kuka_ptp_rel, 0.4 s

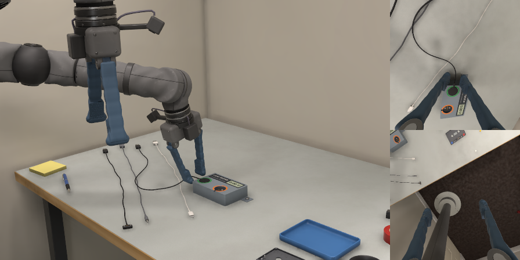R joints 134 55 -118 120 -98 105 -151, 419 -257 311, 0 0 -100, -8 -100 0, 124. L joints 79 4 -92 38 98 -84 165, 744 87 39, 23 6 -97, 95 22 24, 26. Camera 172 -1068 557, 43 85 -30, 89 -46 -4

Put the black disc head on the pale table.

L: PTP_REL {A1 -0.30, A2 -0.48, A3 0.17, A4 -1.07, A5 -0.17, A6 0.31, A7 -0.71}
L: GRIP(0.0)
